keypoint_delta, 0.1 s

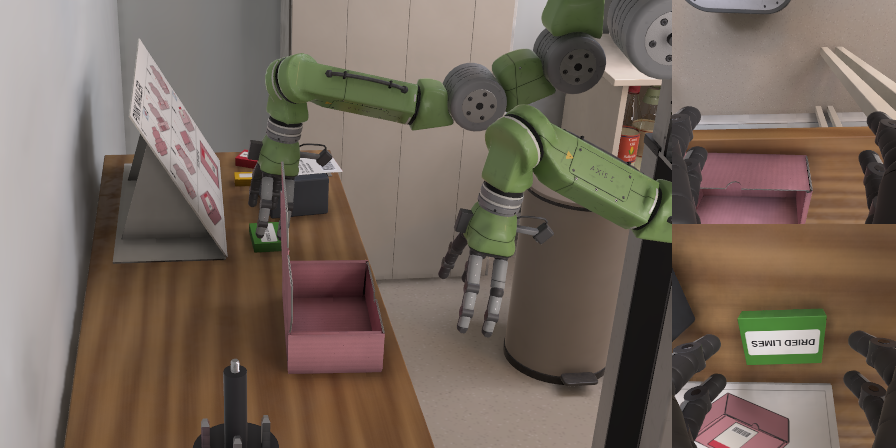R -93 815 1661, -17 98 -3, 18 0 -98, 101, tips 18 -58 147, 18 59 147, -18 59 147, -18 -59 147. L 213 769 1317, -21 98 -2, 8 0 -100, 126, tips 18 74 147, 18 -74 147, -18 -74 147, -18 74 147. Base. Camera 866, 1 45 90, 100 -3 0

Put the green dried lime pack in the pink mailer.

R501524500499501494498500505t500501500i500496500m500496500r500504500 L500500500500500500500500500t500499500i500500500m500500500r500500500 B500500500
